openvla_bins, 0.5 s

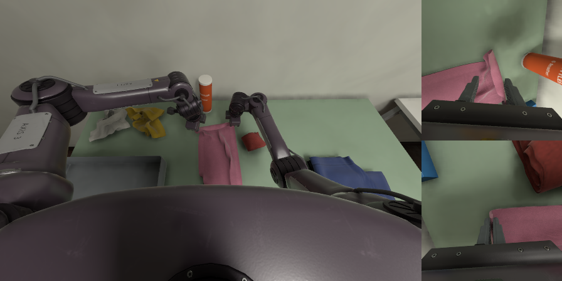R 120 -100 796, 0 30 95, 0 95 -30, 4. L -59 -83 679, 7 15 99, 22 -97 13, 50. Base. Head 0 62. Camera 697, 0 -47 -88

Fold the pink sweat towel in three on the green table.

128 128 128 128 128 128 0 115 124 171 91 105 91 75 128 128 128 128 128
